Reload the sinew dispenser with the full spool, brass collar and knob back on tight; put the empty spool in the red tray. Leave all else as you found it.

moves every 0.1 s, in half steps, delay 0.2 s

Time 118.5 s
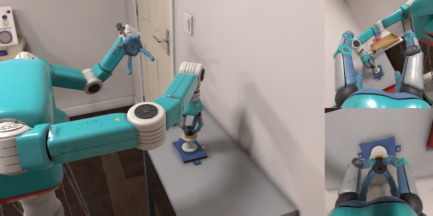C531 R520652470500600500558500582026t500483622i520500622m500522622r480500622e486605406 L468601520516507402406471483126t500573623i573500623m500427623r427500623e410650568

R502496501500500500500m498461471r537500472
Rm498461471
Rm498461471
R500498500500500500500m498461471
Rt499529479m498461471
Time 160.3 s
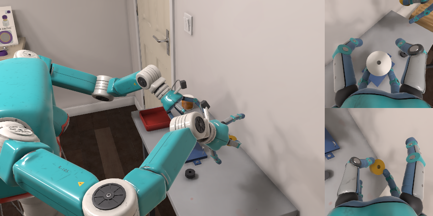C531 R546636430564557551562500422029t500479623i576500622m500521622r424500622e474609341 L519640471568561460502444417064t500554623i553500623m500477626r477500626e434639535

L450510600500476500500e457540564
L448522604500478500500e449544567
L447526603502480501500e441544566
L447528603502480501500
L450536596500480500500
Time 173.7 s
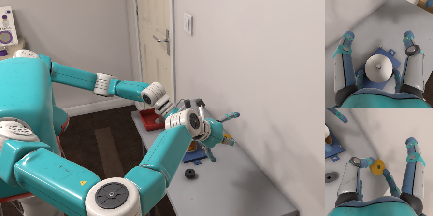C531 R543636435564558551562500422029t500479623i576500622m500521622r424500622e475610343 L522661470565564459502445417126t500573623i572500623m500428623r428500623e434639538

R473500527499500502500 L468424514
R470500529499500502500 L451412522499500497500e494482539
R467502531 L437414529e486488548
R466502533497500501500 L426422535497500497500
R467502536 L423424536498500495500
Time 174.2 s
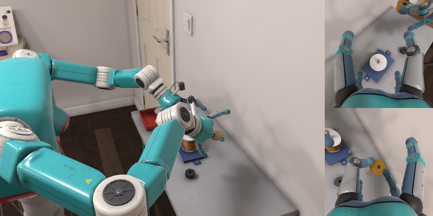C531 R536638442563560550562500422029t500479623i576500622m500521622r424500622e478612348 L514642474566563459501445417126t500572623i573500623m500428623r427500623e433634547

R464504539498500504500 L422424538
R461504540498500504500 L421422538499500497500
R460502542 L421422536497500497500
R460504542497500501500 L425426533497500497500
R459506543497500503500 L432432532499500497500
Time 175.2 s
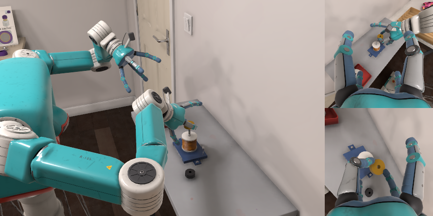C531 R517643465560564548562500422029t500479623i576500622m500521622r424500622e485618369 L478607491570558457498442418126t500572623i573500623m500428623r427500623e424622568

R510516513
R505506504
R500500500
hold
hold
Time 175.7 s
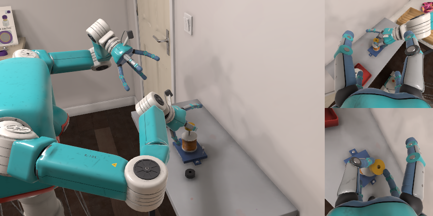C531 R520648470560564548562500422029t500479623i576500622m500521622r424500622e486621372 L478607491569558457498442418126t500572623i573500623m500428623r427500623e424622568

R498498499
R499502502
R499506502
R497508501
R498508499
R498508499
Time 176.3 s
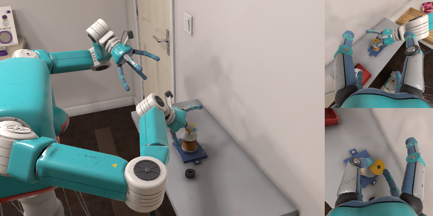C531 R520650470560564548562500422029t500479623i576500622m500521622r424500622e485622372 L478607491569558457498442418126t500572623i573500623m500428623r427500623e424622568

R498506499
R498506499
R498508499
R498508499
R498508499
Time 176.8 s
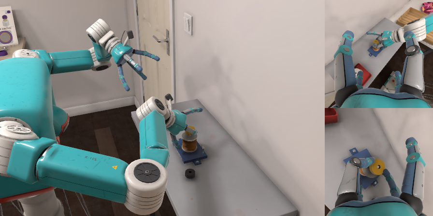C531 R520653470560564548562500422029t500479623i576500622m500521622r424500622e485624372 L478607491569558457498442418126t500572623i573500623m500428623r427500623e424622568

R498508499
R498506499
R498506499
R498506499
hold
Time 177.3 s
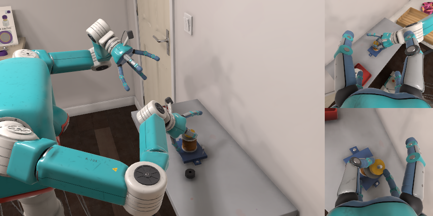C531 R520656470560564548562500422029t500479623i576500622m500521622r424500622e485626372 L478607491569558457498442418126t500572623i573500623m500428623r427500623e424622568

hold
Rt500516492i499500500m500480489
Rt500512495m500483492
Rt500496502m500502502r501500500
Rt500471506i498500501m500529506r502500501
Rt500457502m500542504r503500501
Rt500460500m500543500r502500501
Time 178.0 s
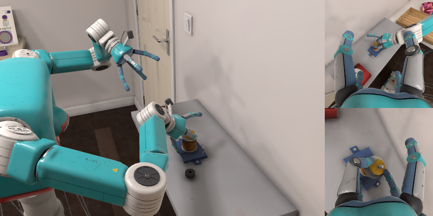C531 R520657470560564548562500422030t500478623i575500622m500521623r425500622e485626372 L478607491569558457498442418126t500572623i573500623m500428623r427500623e424622568

R498498499t500473495m500531495
Rt500487496m500517495
Rt500493497
Rt500498499i498500500m500502498r502500500
R498482499t500512500i489500500m500492499r510500500
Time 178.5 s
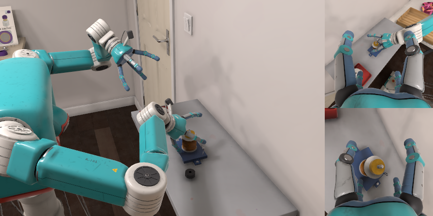C531 R520657470560564548562500422126t500429624i573500623m500570624r427500623e485626372 L478607491569558457498442418126t500572623i573500623m500428623r427500623e424622568

R498462499i488500500m500489499r512500500
R500450489492498508500t500511500i488500500m500489500r511500500
R500450476484496517500t500506499i489500499m500489499r511500499
R499464447473492527500t500505500i488500500m500488500r511500500
R499486417462490538500t500505500i488500500m500488500r511500500
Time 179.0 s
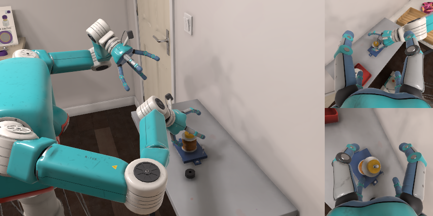C531 R520649468557568546563500422106t500441624i560500623m500560623r440500623e486618371 L478607491569558457498442418126t500572623i573500623m500428623r427500623e424622568

R498506399459488543500t500505500i487500500m500488500r512500500
R497522396459488545500t500507500i488500500m500488500r512500500
R497536416459488545500t500508500i488500500m500488500r512500500
R500544439459488545500t500508500i488500500m500488500r512500500
R500546465468492534500t500508500i490500500m500489500r511500500
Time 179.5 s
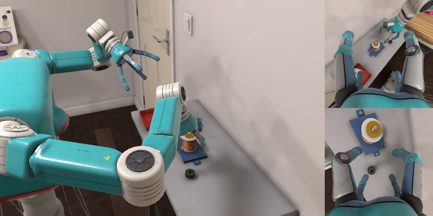C531 R519651444522596519570498429080t500449624i543500623m500543623r456500623e485608365 L478607491569558457498442418126t500572623i573500623m500428623r427500623e424622568

R497546481481496518500t500509500i495500500m500495500r505500500
R497532492493498506500t500511500i496500500m500496500r505500500
R497512497t500509500i499500500m500499500r501500500 L496496498
R498500499t500505499i490500498m500490498r510500498
Rt500505500i499500500m500499500r502500500
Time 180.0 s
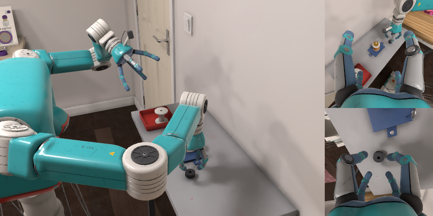C531 R519662436500600500574500433056t500463624i532500623m500532623r467500623e487611371 L478607491569558457498442418126t500572623i573500623m500428623r427500623e424622568

Rt500507498i492500498m500492498r509500498
R497508501t500503500i503500501m500503501r497500501
R498522504
R498530504
R497530501
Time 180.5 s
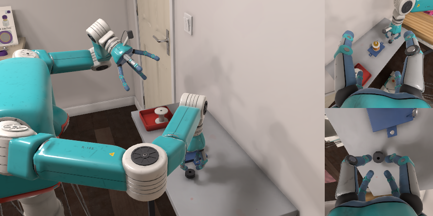C531 R518664436500600500574500432043t500471623i527500622m500527622r473500623e487612371 L478607491569558457498442418126t500572623i573500623m500428623r427500623e424622568

R497528501r499500500
R497526501
R498516499
hold
hold
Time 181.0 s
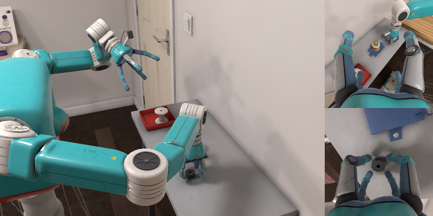C531 R518672437500600500574500433047t500470623i530500623m500530623r469500623e486616372 L478607491569558457498442418126t500572623i573500623m500428623r427500623e424622568

Rt500502500i498500500m500498500r502500500
Rt500505500i495500500m500495500r506500500
R498498499
Rt500505500i495500500m500495500r506500500
Rt500505500i495500500m500494500r506500500
Rt500505500i495500500m500495500r506500500
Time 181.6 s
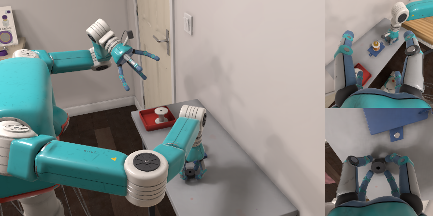C531 R518673437500600500574500433039t500474623i526500623m500526623r474500623e486616371 L478607491569558457498442418126t500572623i573500623m500428623r427500623e424622568

Rt500505500i495500500m500494500r506500500
Rt500505500i495500500m500494500r506500500
Rt500506497i490500496m500490496r510500496
Rt500515492i478500488m500477487r523500487
Rt500523486i467500478m500467477r533500477
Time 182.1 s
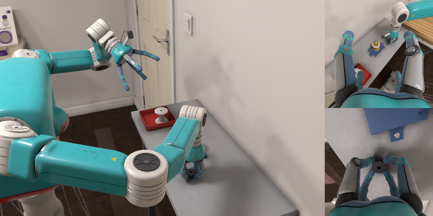C531 R518673437500600500574500433029t500479624i522500624m500522624r479500624e486616371 L478607491569558457498442418126t500572623i573500623m500428623r427500623e424622568

R498482499t500523486i467500478m500467477r533500477
R498462499m500468478
R500438500500480500500
R500418500500452500500
R500408511503424499500
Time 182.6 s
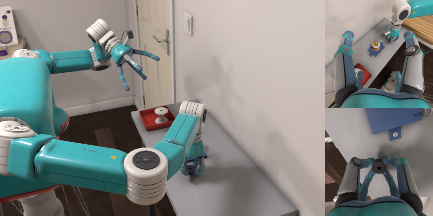C531 R518665437500600500578500437026t500480622i520500623m500520623r481500623e487613371 L478607491569558457498442418126t500572623i573500623m500428623r427500623e424622568

R501404527503402499500
R503422554501392498500
R504448582501388498500
R502476601503394499500
R502492612503398499500
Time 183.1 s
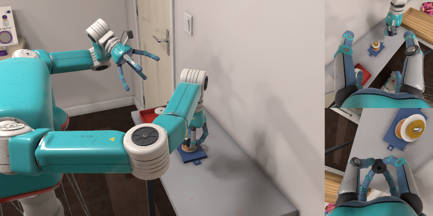C531 R519645446500600500599500511026t500480622i520500623m500520623r481500623e488603378 L478607491569558457498442418126t500572623i573500623m500428623r427500623e424622568

R502506597503416499500
R501512568503438497500
R499510537502464496500
R499502513501486498500
hold
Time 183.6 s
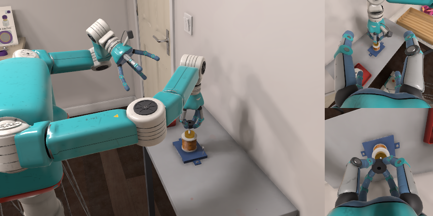C531 R520646470500600500562500578026t500480622i520500623m500520623r481500623e486602406 L478607491569558457498442418126t500572623i573500623m500428623r427500623e424622568

hold
hold
R497500497
R497504497
R497508497
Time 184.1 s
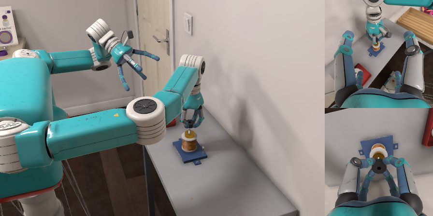C531 R520646470500600500561500579026t500480622i520500623m500520623r481500623e486602406 L478607491569558457498442418126t500572623i573500623m500428623r427500623e424622568

R498508499
R498508499
R498508499
R498506499
R498506499
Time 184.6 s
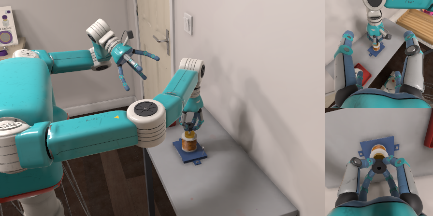C531 R520649470500600500561500579026t500480622i520500623m500520623r481500623e486604406 L478607491569558457498442418126t500572623i573500623m500428623r427500623e424622568

R498506499
R498504499
hold
hold
hold
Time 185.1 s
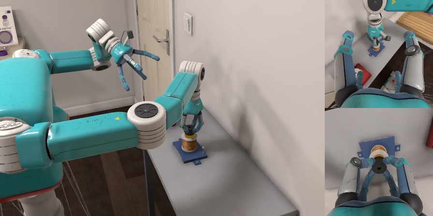C531 R520651470500600500561500579026t500481622i521500623m500520623r481500623e486605406 L478607491569558457498442418126t500572623i573500623m500428623r427500623e424622568

hold
R498496499499512502500t500521488i469500480m500469480r531500480
R498496499499526502500t500520489i470500481m500470481r530500481
R498496499500548500500t500519489r529500481
R498496499500570500500i471500482m501471482r528500482
R498496499499590502500t500519490m501472483
R498496499497602503500m501472483r528500483
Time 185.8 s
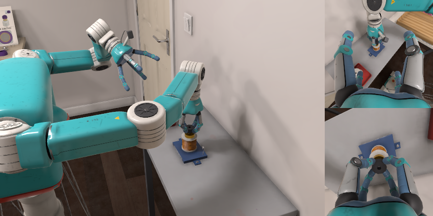C531 R520651470500600500581500559026t500480622i521500623m500520623r481500623e486605406 L478607491569558457498442418126t500572623i573500623m500428623r427500623e424622568

R499496497497608503500
R499496497497610501500
R499496497497610501500t500519490i472500483m501473483r527500483
R499496497497610501500
R499496497497608501500
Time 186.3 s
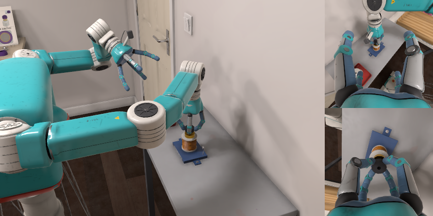C531 R520651470500600500594500466026t500480622i521500623m500520623r481500623e486605406 L478607491569558457498442418126t500572623i573500623m500428623r427500623e424622568

R499496497497610501500
R499496497497610501500
R499496497497610503500
R499496497497608503500
R499496497497610501500e501508503
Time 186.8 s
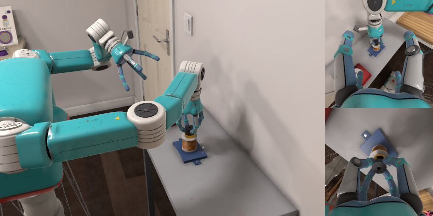C531 R520651470500600500528500404026t500480623i520500623m500520623r480500623e486605406 L478607491569558457498442418126t500572623i573500623m500428623r427500623e424622568

R499496497497610501500
R499496497497608503500
R499496497497608503500
R499496497497610503500
R499496497497610501500
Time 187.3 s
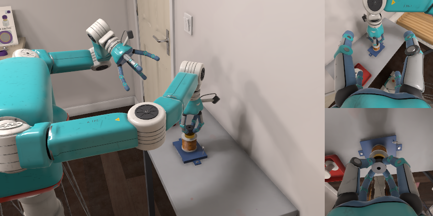C531 R520651470500600500424500435026t500480622i520500622m500520623r480500623e486606406 L478607491569558457498442418126t500572623i573500623m500428623r427500623e424622568

R499496497497610501500
R499496497497610503500
R499496497497608503500
R499496497497608503500
R499496497498610504500
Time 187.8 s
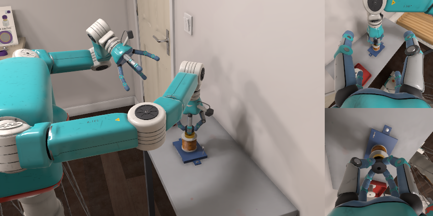C531 R520651470500600500405500532026t500480622i520500622m500520623r480500623e486606406 L478607491569558457498442418126t500572623i573500623m500428623r427500623e424622568

R499496497498610504500
R499496497497610503500e499510502
R499496497497610503500
R499496497497602501500
R499496497499564502500
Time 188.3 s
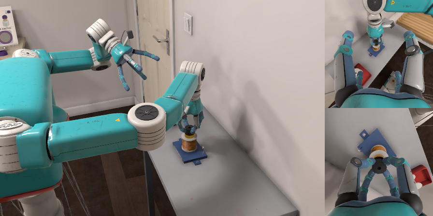C531 R520651470500600500480500598026t500480622i520500623m500521623r480500623e486607406 L478607491569558457498442418126t500572623i573500623m500428623r427500623e424622568

hold
hold
R498496499500500500500
hold
hold
R498496499500498500500t500514493i478500488m500478488r521500489
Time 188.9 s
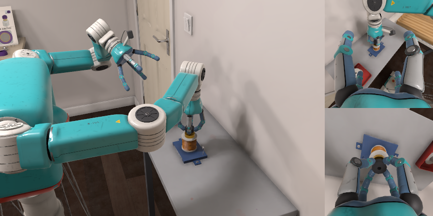C531 R520651470500600500519500598026t500480622i520500623m500520623r480500623e486607406 L478607491569558457498442418126t500572623i573500623m500428623r427500623e424622568

R498496499501494498500t500505498i492500497m500492497r508500497
R498496499501490498500t500499500i501500500m500501500r499500500
R498496499502480501500t500498500i502500500m500502500r498500500
R498496499502442501500t500497500i503500500m500503500r497500500
R498496499503402499500t500496500i503500500m500503500r496500500
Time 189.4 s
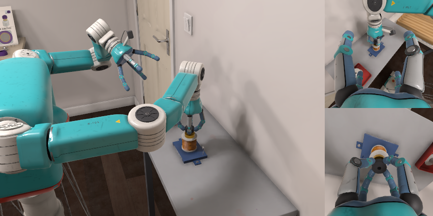C531 R520651470500600500513500599030t500479623i522500623m500522623r479500623e486607406 L478607491569558457498442418126t500572623i573500623m500428623r427500623e424622568

R498496499503386497500t500493500i507500500m500507500r492500500
R498496499503384497500i506500500r493500500
R498498499503382497500i504500500m500504500r495500500
R498498499503382497500r498500500
R497496501503382497500
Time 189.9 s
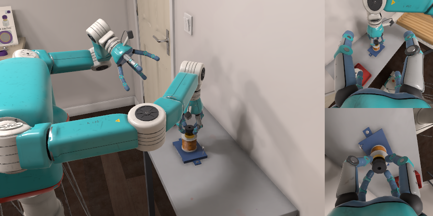C531 R520651470500600500427500569044t500471623i529500623m500529623r471500623e486606406 L478607491569558457498442418126t500572623i573500623m500428623r427500623e424622568

R498496499503382499500
R498496499503380499500
R498498499503384497500
R498498499503384497500
R498498499503384497500
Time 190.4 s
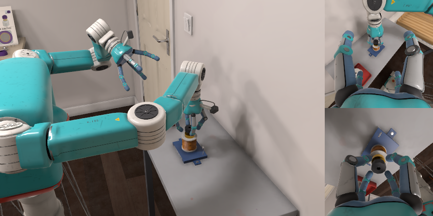C531 R520651470500600500407500464045t500471623i529500623m500530623r470500623e486605406 L478607491569558457498442418126t500572623i573500623m500428623r427500623e424622568

R498496499503382497500
R498496499503380497500
R498496499503382497500
R498498499503382497500
R498498499503384499500
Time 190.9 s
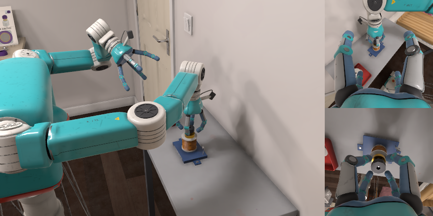C531 R520651470500600500492500400045t500471623i529500623m500530623r470500623e486605406 L478607491569558457498442418126t500572623i573500623m500428623r427500623e424622568

R498496499503382499500
R498496499503382497500
R498496499503382497500
R498498499503382497500
R498498499503382497500
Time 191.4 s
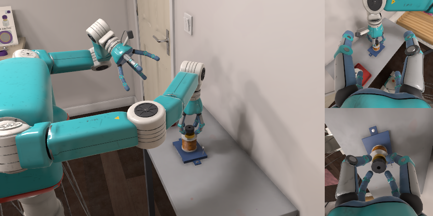C531 R520651470500600500586500449045t500471623i529500623m500530623r470500623e486604406 L478607491569558457498442418126t500572623i573500623m500428623r427500623e424622568

R498496499503384497500
R498496499503382499500
R497496501503380499500
R497498501503390497500
R498496499502432496500
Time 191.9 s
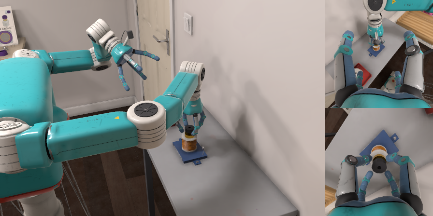C531 R520651470499600500584500555045t500471623i529500623m500530623r470500623e486604406 L478607491569558457498442418126t500572623i573500623m500428623r427500623e424622568

hold
R498496499500496500500
hold
hold
R498498499500504500500t500503501i495500500m500495500r504500500
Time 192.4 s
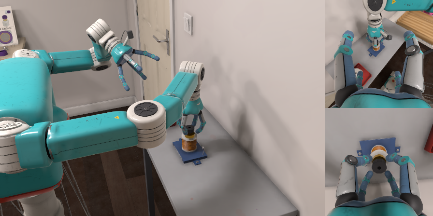C531 R520651470500600500554500584045t500471623i529500623m500530623r470500623e486604406 L478607491569558457498442418126t500572623i573500623m500428623r427500623e424622568

R497498501500506500500t500504501m500494500r505500500
R497498501500506500500t500504500i495500500r505500500
R498496499500506500500t500506500i494500500m500494500r505500500
R500496500500508500500t500506500i495500500m500494500r505500500
R500496500500516500500t500505500i495500500m500494500r505500500
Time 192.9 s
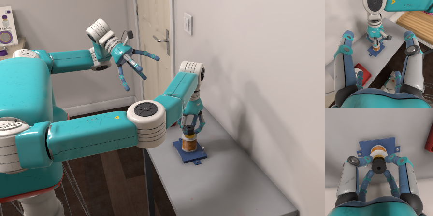C531 R520651470500600500557500582037t500474623i525500623m500524623r475500623e486604406 L478607491569558457498442418126t500572623i573500623m500428623r427500623e424622568

R498498499497554501500t500503500i499500500m500496500r505500500
R498498499497596501500t500502499i498500499m500497499r501500500
R498498499497612501500t500509496i487500494m500486494r511500495
R498498499497616503500t500517492i477500488m500477487r521500489e499508502
R498498499497618503500
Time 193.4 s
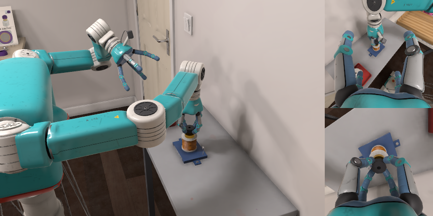C531 R520651470500600500590500543030t500478624i522500624m500521624r478500624e486604406 L478607491569558457498442418126t500572623i573500623m500428623r427500623e424622568

R498496499497618501500i479500490
R498496499497618501500m500479489
R498496499497618501500
R498496499497618501500
R498496499497618501500
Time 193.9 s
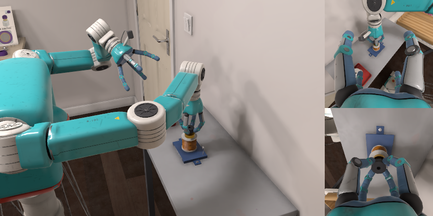C531 R520651470500600500578500437027t500479623i520500623m500520623r480500623e486605406 L478607491569558457498442418126t500572623i573500623m500428623r427500623e424622568

R498496499497618503500
R498496499497618503500
R498496499497618501500e501508503
R498496499497618501500
R498496499497618503500
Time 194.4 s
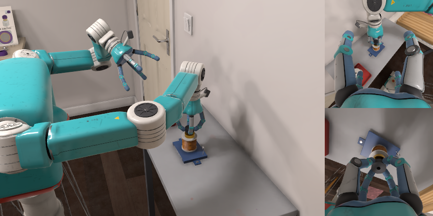C531 R520651470500600500477500403027t500479623i520500623m500520623r479500623e486605406 L478607491569558457498442418126t500572623i573500623m500428623r427500623e424622568

R500496500497618503500
R500496500497616501500
R498496499497618501500t500516492i479500490m500477488r521500489
R500496500497618503500t500518490i476500487m500474485r524500486
R500496500497618503500t500519490i475500486m500473484r525500485
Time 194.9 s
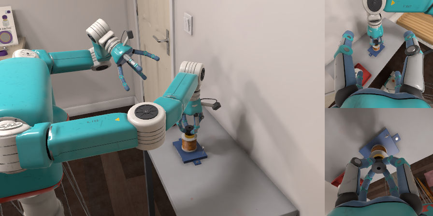C531 R520651470500600500403500477027t500480623i520500623m500520623r480500623e486606406 L478607491569558457498442418126t500572623i573500623m500428623r427500623e424622568

R498496499497618501500t500520489i473500485m500471482r527500484
R498496499497618501500i472500484m500470482
R498496499499618502500r527500484
R498496499499618502500e501508498
R498496499498618504500
